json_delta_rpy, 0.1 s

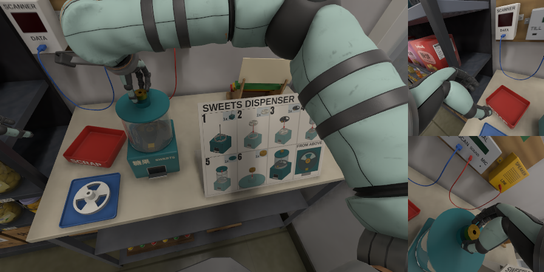R 549 -7 288, 0 0 -100, 88 -47 0, 38, tips 13 14 104, 18 64 105, 3 65 105. L 497 242 286, 40 -41 -82, -70 -71 0, 46, tips 13 -10 105, 18 -68 105, 3 -69 105. Base. Head -19 42. Camera 136 -26 570, 61 -24 -75, -32 -95 4

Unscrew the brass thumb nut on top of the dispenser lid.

{"right": {"rotation": {"roll": 0.1, "pitch": 0.0, "yaw": -1.2}}}
